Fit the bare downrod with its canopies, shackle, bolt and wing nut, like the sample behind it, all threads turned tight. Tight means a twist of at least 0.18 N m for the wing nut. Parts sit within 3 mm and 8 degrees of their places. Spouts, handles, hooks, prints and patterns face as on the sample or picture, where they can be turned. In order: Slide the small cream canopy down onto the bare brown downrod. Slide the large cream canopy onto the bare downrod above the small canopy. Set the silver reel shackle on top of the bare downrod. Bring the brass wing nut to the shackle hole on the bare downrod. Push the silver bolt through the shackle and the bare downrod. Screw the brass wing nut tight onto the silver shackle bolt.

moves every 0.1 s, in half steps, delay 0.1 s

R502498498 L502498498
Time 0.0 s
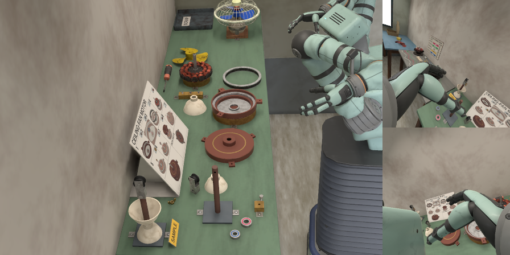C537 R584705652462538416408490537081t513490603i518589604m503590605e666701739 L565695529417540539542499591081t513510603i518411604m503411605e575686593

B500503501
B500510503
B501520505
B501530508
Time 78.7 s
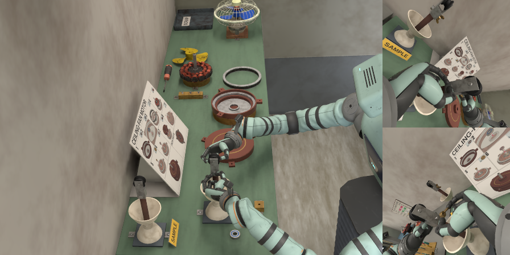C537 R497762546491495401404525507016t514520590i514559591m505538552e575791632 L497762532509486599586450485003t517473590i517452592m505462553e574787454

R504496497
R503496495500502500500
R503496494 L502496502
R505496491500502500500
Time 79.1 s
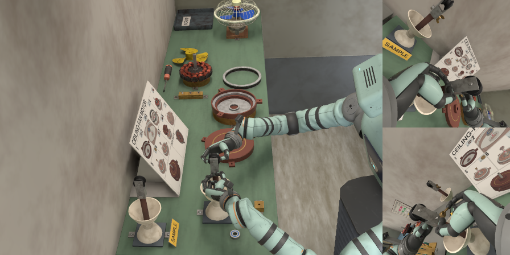C537 R498762545490495401404526508016t514520590i514559591m505538552e575791631 L497762532509486599586450485003t517473590i517452592m505462553e574787454

R505496489502504500500
R505496489
R505496489500502500500
R505498489500502500500
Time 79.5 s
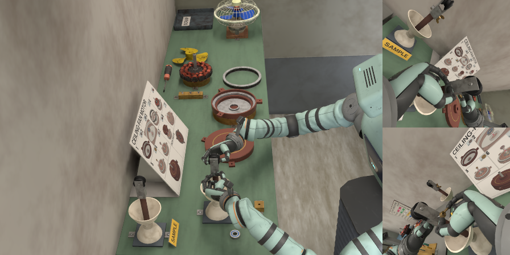C537 R498762543488495401404526510016t514520590i514559591m505538552e574793628 L497762532509486599586450485003t517473590i517452592m505462553e574787454

R503498490
R503496492
R501496494
R501496494
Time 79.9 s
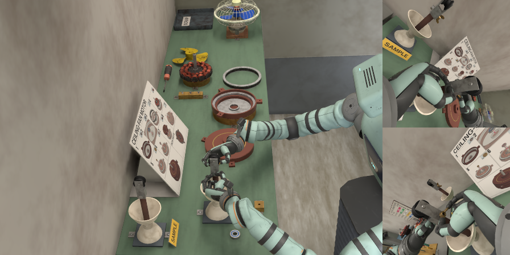C537 R498762541488495401404526511016t514520590i514559592m505538552e573794627 L497762532509486599586450485003t517473590i517452592m505462553e574787454

R501496496
hold
R504496497
hold
hold
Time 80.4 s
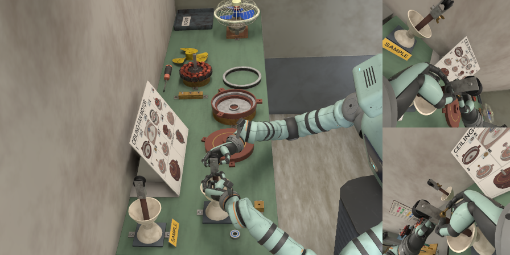C537 R498762541488495401404526511016t514520590i514559591m505538552e573794626 L497762532509486599586450485003t517473590i517452592m505462553e574787454

R502496498498500488500t501512496i502488496 L502496502498498514500t502488494i501512492
R502496498499500476500t501514495i502487495 L503496504498498529500t501487493i501513491
R504496497498500470500i503486495 L503496504499498533500
R504496497498500468500t502514495 L503496504497498535500i502513492
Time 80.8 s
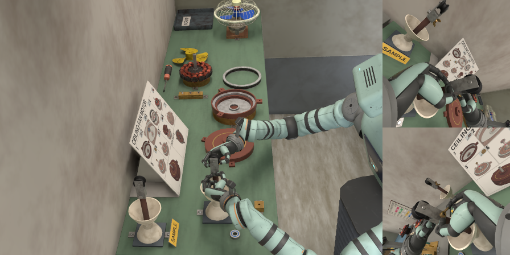C537 R498762541487496401408537510016t513520590i514559591m505538552e571791627 L497762532510488599592462486003t517473590i516452592m505462553e576790456

R502496498498500470500i502486494 L503496504497496535500
R502496498498500470500 L503496506497496535500
R504494497498500468500 L503496506497498535500
R504494497498500468500 L503496506497498535500
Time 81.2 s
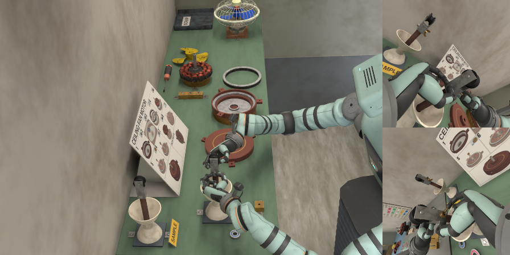C537 R498762541486497401419557509016t513520590i514559591m505538552e568786628 L497762532510493599599486489003t517473590i516452592m505462553e577794459

R502496498498500470500 L503496506497498535500
R502496498498500470500 L503494506497498535500
R504496497498500470500 L503496508497498535500
R502496498498500472500 L503496508497498533500
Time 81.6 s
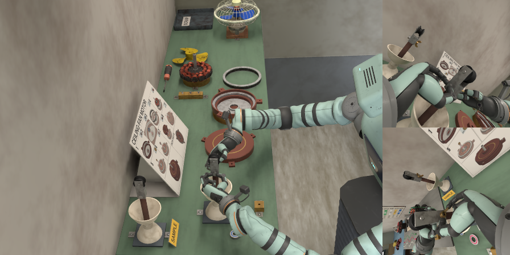C537 R498762541486498401434575508016t513520590i514559591m505538552e566780628 L496762532509498600599512491003t517473590i516452592m505462553e579797464

R502494498499500482500 L503496508499498520500
hold
R502496498500500498500 L505496505
hold
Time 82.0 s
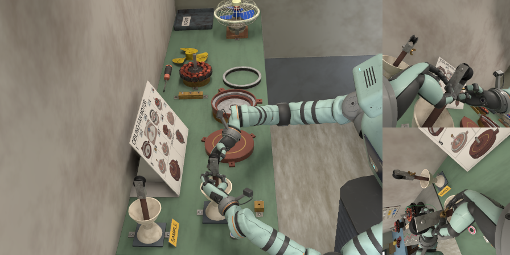C537 R498762541485499401442581508016t514520590i514559591m505538552e565778628 L496762533508500600597524492003t517473589i516452592m505462553e579798466

hold
Rt501510497i501491497
Rt500502499i500498499
Rt500499500i500501500
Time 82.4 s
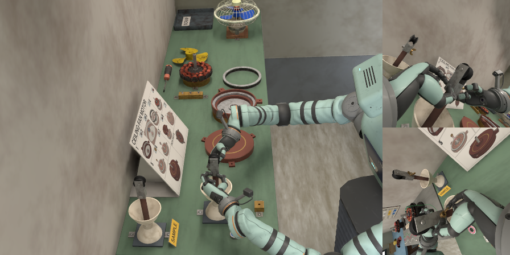C537 R498762541485499401443582508016t513520590i514560591m505538552e565778628 L496762533508500600597524492003t517473590i516452592m505462553e579798466

R504496499t500498500i500501500
Rt500497500i500501500
Rt500497500i500502500
R502496500t499494500i499507500m500499502
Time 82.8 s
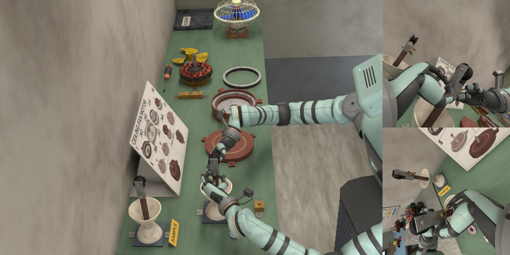C537 R498762540485499401443582508020t513517590i514562591m505538552e565778628 L497762533508500600597524492003t517473590i516452592m505462553e579798466

Rt499489505i499513504m500500505 L503496506
Rt499487509i499514508m500500506 Lt499487495i502513491
Ri500509507m500500505
Rt500495504i500502504m500500504
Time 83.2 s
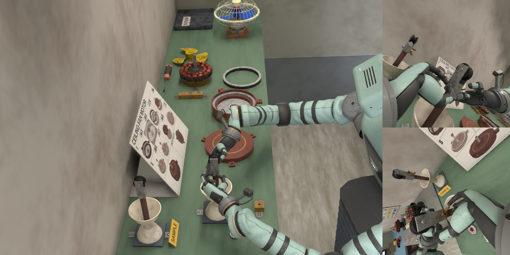C537 R498762540485499401443582508041t512504598i512577599m505537558e564777628 L497762532508500600597524492003t517473590i516452592m505462553e579798466

Ri500499501m500499504
hold
hold
hold
R504500499
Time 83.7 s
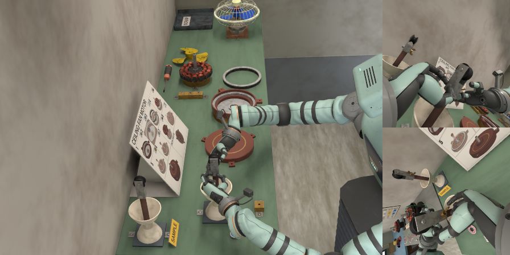C537 R498762540485499401443582508041t513503599i513576600m505536562e564777628 L497762532508500600597524492003t517473590i516452592m505462553e579798466

R510504497
R520502495
R528496496
R530488496
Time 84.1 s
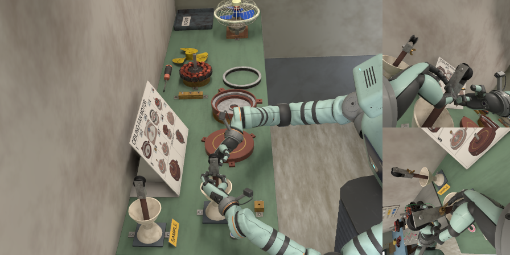C537 R501762539485499401443582508041t513502599i513576600m505536562e565778629 L497762532509500600597524492003t517473590i516452592m505462553e579798466

R526480498
R520474501
R517472504
R515468506
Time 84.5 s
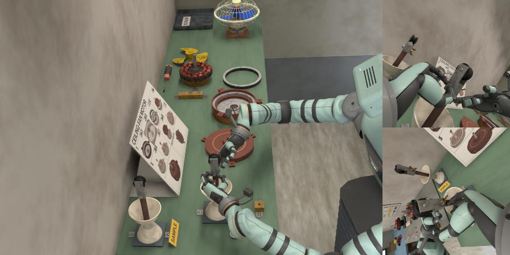C537 R506758539485499401443582508041t513502599i513577600m505536562e565776631 L496762532509500600597524492003t517473590i516452592m505462553e579798466

R511468509
R505470505
R496474503
R488478504
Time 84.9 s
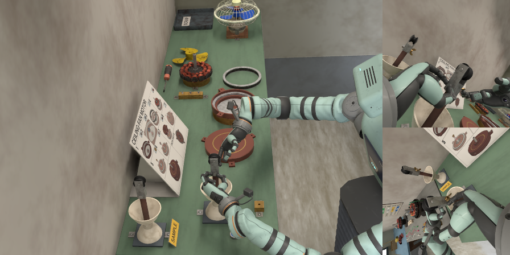C537 R506752540485499401443582508041t513502599i512577600m505536562e564771632 L496762532508500600597524492003t517473590i516452592m505462553e579798466

R484484504
R480490503i501500500
R478498503e491508481
R480504505i502500500
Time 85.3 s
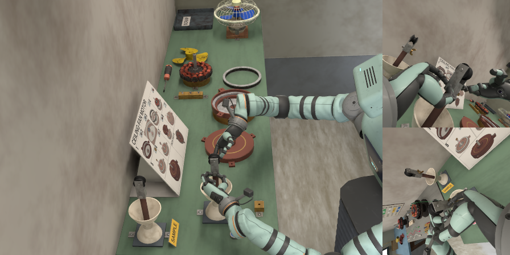C537 R502751540485499401443582508041t513502599i511576599m505536562e563771630 L497762532508500600597524492003t517473590i516453592m505462553e579798466

R482512503
R486518502i503501500
R492522501i502502500
R502522500
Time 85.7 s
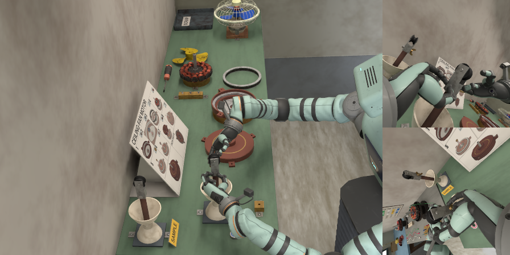C537 R499754540485499401443582508041t512502599i514575600m505536562e563773628 L497762532508500600597524492003t517474590i516453592m505462553e579798466

R510520501i500503500
R516516500i499503500
R522510499
R524502499
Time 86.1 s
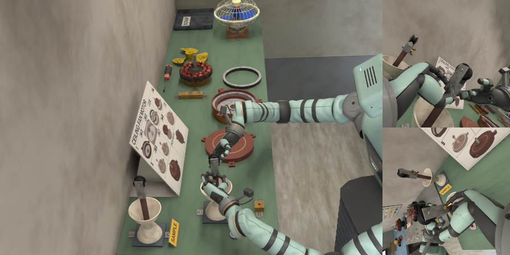C537 R502758540485499401442581508041t512502599i515577600m505536562e565776630 L497762532509500600597524492003t517473590i516453592m505462553e579798466

R524496501i498502500
R524488501
R520480499i498499500
R514476500
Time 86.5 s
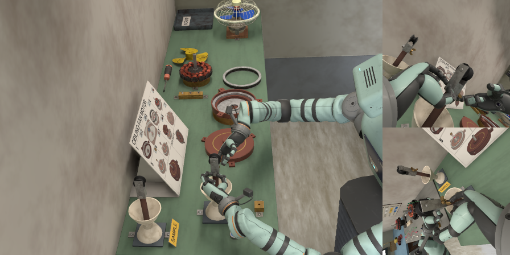C537 R506757540485499401443582508043t513502599i513580600m505536562e566775632 L496762533509500600597524492003t516473590i516453592m505462553e579798466

R508474501i498496500
R500472502
R492474503i499495500
R486480504i501494500
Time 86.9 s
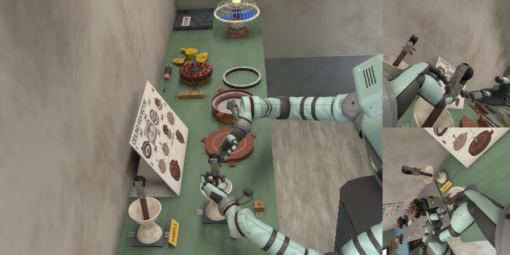C537 R506752540485499401443582508043t513502599i510580599m505536562e564771631 L496762533508500600597524492003t516473591i516453591m505462553e579798466

R482486502i502494500 Lt499486493
R480494503i502495500
R478502503i502497500
R480508503
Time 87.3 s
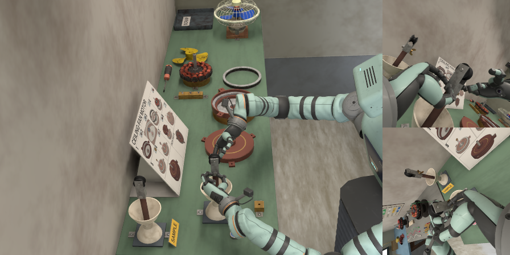C537 R501751540485499401443582508040t513502599i511573599m505536562e563770630 L497762533508500600597524492003t516474591i516453591m505462553e579798466

R484514502i502501501
R490520501i502502501
R498522498i503504501
R506522497i502505500
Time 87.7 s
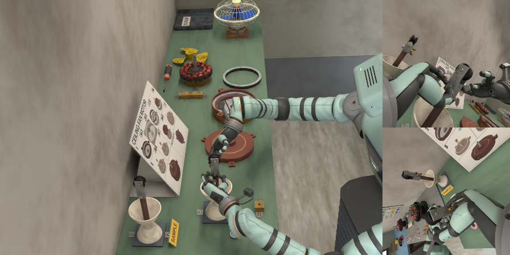C537 R499755540485499401443582508039t512503599i514572600m505536562e563773629 L497762533508500600597524492003t515474591i516453591m505462553e579798466

R514518498e508524497
R520514499i499505500
R524508499i499504500
R526500498
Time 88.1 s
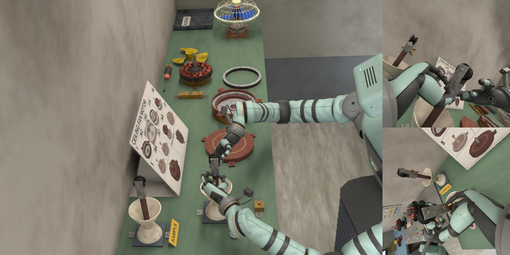C537 R503758540485499401442581508041t513503599i515577600m505536562e565776630 L497762533508500600597524492003t515473590i516453592m505462553e579798466

R524492499
R522484501i498501499
R518478501i498499499
R510474501i497498500
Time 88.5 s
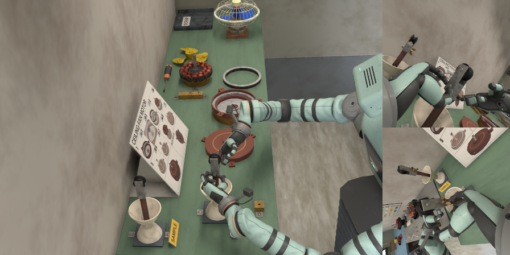C537 R507756540485499401443582508044t513502599i514581599m505536562e565775632 L496762533509500600597524492003t515473590i516453592m505462553e579798466

R502474500i497496500
R496474503i498495500
R490476503i500493500
R484482504
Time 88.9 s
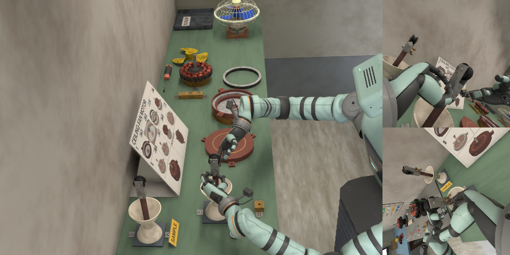C537 R505751540485499401443582508043t513502599i510579599m505536562e564771631 L496762533508500600597524492003t515473591i516453591m505462553e579798466

R480490503i502494501
R478498503
R480504503i502497501
R484512500 Lt501486492i502512494
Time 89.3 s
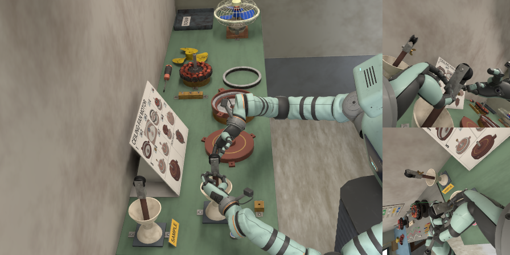C537 R501751540485499401443582508039t512503599i511573600m505536562e562771629 L497762533508500600597524492003t515474591i516453591m505462553e579798466

R488520500i502501500
R494522499i502503500
R502524498i502504500
R510520499i501505500
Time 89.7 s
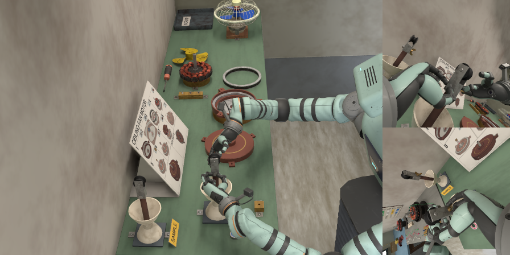C537 R499756540485499401443582508040t512503599i514573600m505536562e563774629 L496762533508500600597524492003t516474590i515453592m505463553e579798466

R518514499i500504500
R522508501i499503500
R524502501i499503500
R524496499i498502500
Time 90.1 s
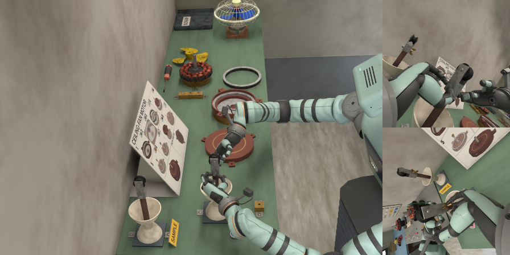C537 R503758540485499401443581508041t513503599i515577600m505536562e565776631 L496762533508500600597524492003t516473590i515453592m505463553e579798466

R524488499
R518480499
R514480500i498499500
R508486501i498497500e497502494
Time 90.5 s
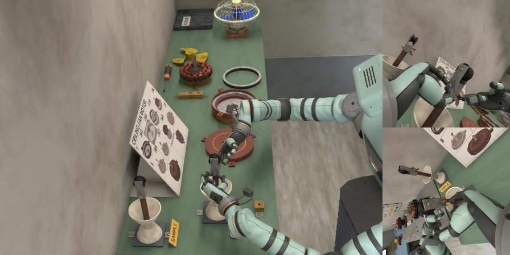C537 R506756539485499401443582508043t513502599i513580600m505536562e565774632 L496762533508500600597524492003t516473590i515453592m505463553e579798466

hold
Ri499495500
Ri500494500
R504494501
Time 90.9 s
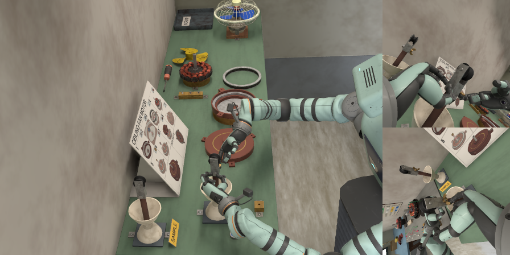C537 R507755539485499401443582508043t513502599i512579600m505536562e565774631 L496762533508500600597524492003t516473590i515453592m505463553e579798466

R506490501i500494500
R506486501 Lt500486493i503513491
R504484499
R502484500i501494500
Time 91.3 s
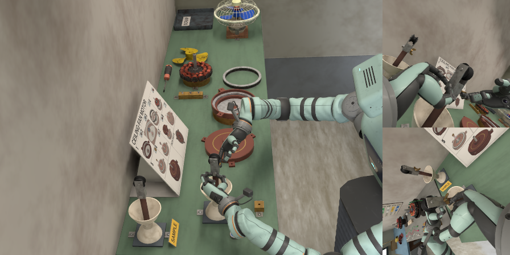C537 R507753539485499401443582508042t513502599i511578599m505536562e565773631 L496762533508500600597524492003t515473590i515452592m505463553e579798466

R500484502
R498486502
R494488503i502495500
R494488503i502495500
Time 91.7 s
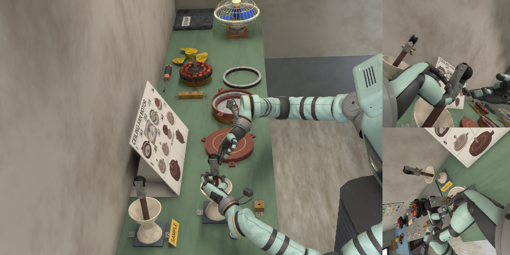C537 R506751539485499401443582508041t512502599i512576599m505536562e564771631 L496762533508500600597524492003t515473590i515453592m505463553e579798466

R492490501i502496500
R492492501
R490494501i502499500
R490496501
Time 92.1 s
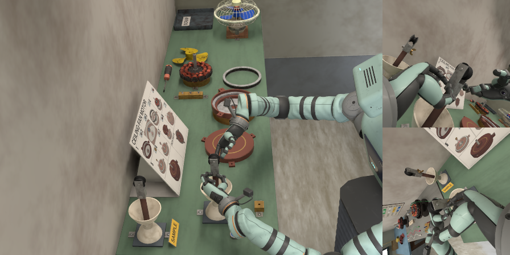C537 R504750540485499401443582508039t512503599i512572599m505536562e563770630 L496762533508500600597524492003t515473590i515453592m505463553e579798466

R490500501i502501501
R490502499i502502501
R490504499i501503501
R492506499i501504501
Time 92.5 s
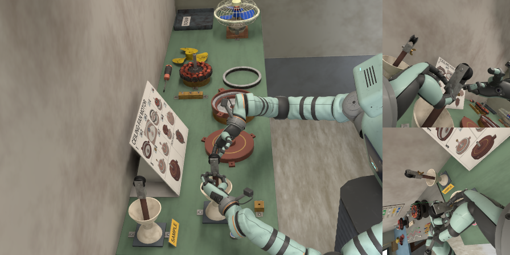C537 R501751540485499401443582508039t512503599i513573600m505536562e562771629 L497762533508500600597524492003t515474590i515453592m505463553e579798466

R494508499i501504500
R496510499i501504500
R498510498
R500512500i500503500
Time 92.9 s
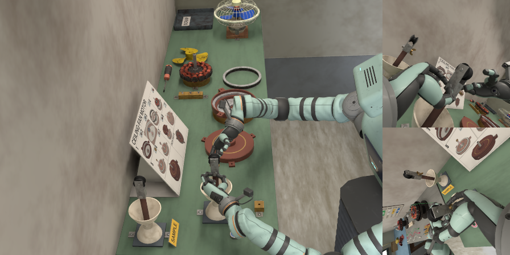C537 R500753540485499401443582508041t513503599i514576600m505536562e563772629 L497762533508500600597524492003t515474590i515453592m505463553e579798466

R502512500
R504510499
R506508499i498503499
R508508501
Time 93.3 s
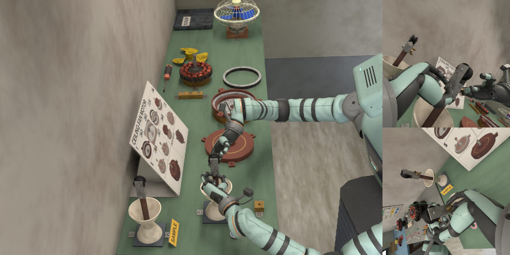C537 R500755540485499401442581508041t513502599i514577600m505536562e563774629 L496762533508500600597524492003t515473590i515453592m505463553e579798466

R510508501
R510504501
R512502500i498501500
R514502500
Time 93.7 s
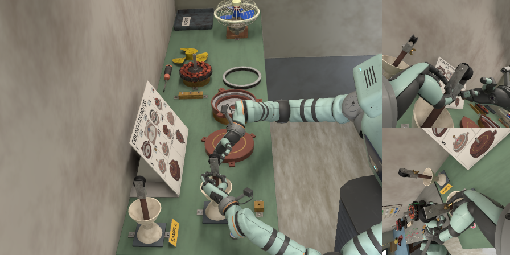C537 R502757540485499401442581508042t513502599i514578599m505536562e564775630 L497762533508500600597524492003t515473590i515453592m505463553e579798466

R514500500
R514498500i498500500
R514496500i498499500
R514494500
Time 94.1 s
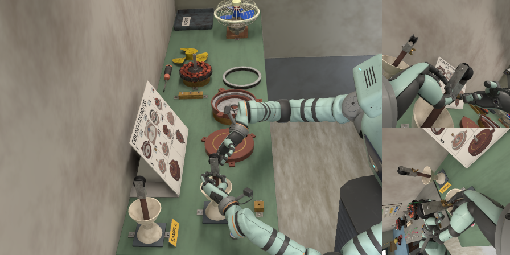C537 R504757540485499401443581508043t513502599i512579600m505536562e565775631 L496762533509500600597524492003t515473590i515453592m505463553e579798466

R514490500i499498500
R512488500i499497500
R510486501
R510486501i499495500
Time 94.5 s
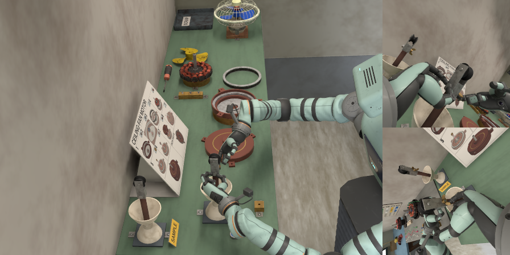C537 R506756539485499401443582508043t513502599i512580599m505536562e565774632 L496762533509500600597524492003t515473590i515453592m505463553e579798466

R508484499
R506482499i500493500
R504482501
R504482501i501491500
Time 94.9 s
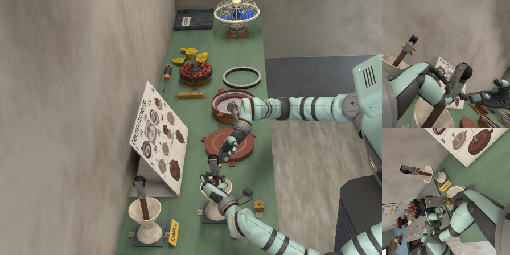C537 R507754539485499401443582508044t513502599i511581599m505536562e565773632 L496762533509500600597523492003t515473590i515453592m505463553e579798466

R500480502i502490500
R504496501i503489500 L504496501
Ri503488500
R506498501i503488500 L504496501
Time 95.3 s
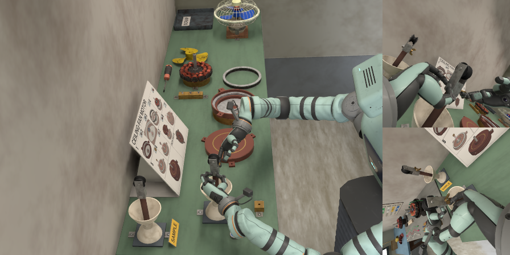C537 R507753539485499401443582508042t513502599i512578599m505536562e565772632 L496762533509500600597524492003t515473590i515453592m505463553e579798466

hold
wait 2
R506494503t500501498i501492500 L507496505
R507496505t500506493i501497500 L507494507
R503506504t501511492i501498500
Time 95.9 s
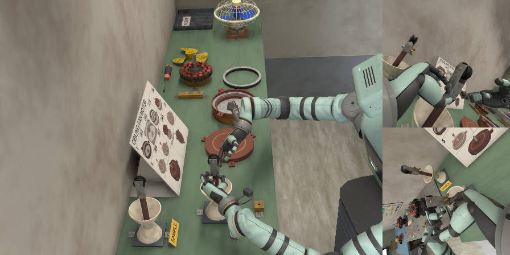C537 R507754539485499401443582508041t513503598i512577599m505536562e565773632 L496762533508500600597523492003t515473590i515452592m505463553e579798466

R496516501t501510494i500499500
R492518503t501509497
R491516507t501511499
R494510515t501510499
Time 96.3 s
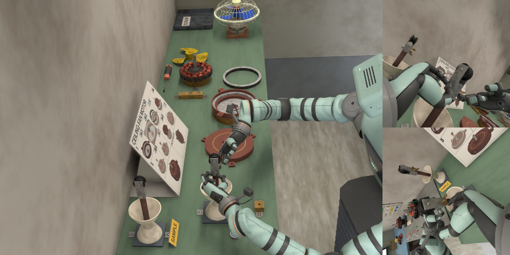C537 R506757540486499401443582508028t514516591i513576599m505536562e566775632 L497762533508500600597524492003t515473590i515452592m505463553e579798466

R497504519500500502500t501507500
R494502515506498511500
R489502510509494521500
R489502506510494527500
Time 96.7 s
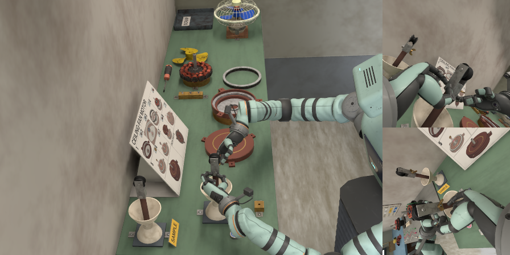C537 R504759543487501401438578509020t515524591i512576599m505536562e567776633 L497762533508500600597524492003t515473590i515452592m505463553e579798466

R491502505512496527500t499497500i500497500
R491502505512496527500t499499498i501485498m500500498
R489502506512494527500t499495500i500495494m501500500
R489502506510494527500t500501500i500494493m500500501
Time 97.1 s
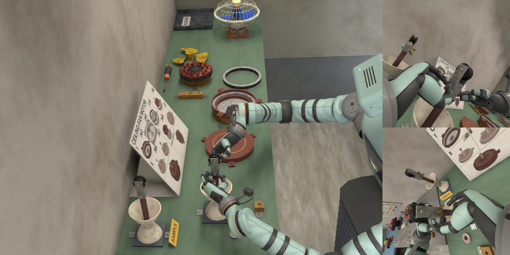C537 R501761544490507401423563512016t514523590i513568598m505536561e568779632 L497762533508500600597524492003t515473590i515452592m505463553e579798466

R490502503510494531500t501504501i501495495m500500501
R496498503510492555500i501492498
R500496502508490584500t500502500i501490499
R504496501505488596500t500498500i501494500
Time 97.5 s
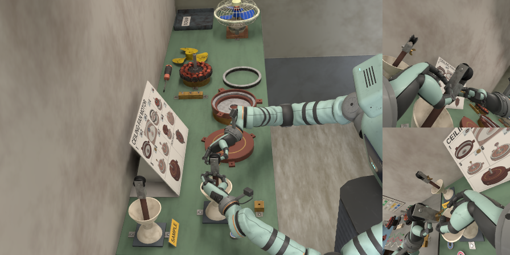C537 R499761544493513401406531511011t514525591i514561592m505536562e571787631 L497762533508500600597524492003t515473590i515452592m505463553e579798466

R504498501505488594500i501495500
R504498501505492576500t500499500i500496500
R504496499502494554500t500502500e498468527
R502496500502496542500t500503498i500496498e496494503
